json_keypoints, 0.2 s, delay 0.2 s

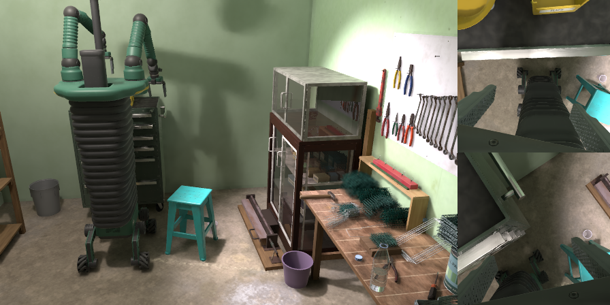R 417 -301 467, 19 -7 -98, -29 -96 1, 110. L 405 72 646, -1 -1 -100, -21 -98 1, 110. Base. Camera -2453 -619 1021, 94 -7 -34, -8 -100 0
{"right": {"points": [393.9, -292.4, 584.1, 435.6, -238.8, 465.7, 397.9, -363.2, 467.5]}, "left": {"points": [405.6, 73.8, 766.1, 390.9, 8.9, 647.0, 418.3, 135.9, 645.3]}, "base": [0.0, 0.0, 0.000]}

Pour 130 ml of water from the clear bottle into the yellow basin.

{"right": {"points": [391.9, -292.5, 584.7, 433.8, -238.9, 466.4, 396.1, -363.3, 468.1]}, "left": {"points": [403.2, 73.6, 766.9, 388.8, 8.7, 647.7, 416.2, 135.8, 646.1]}, "base": [-75.7, 4.1, -0.028]}
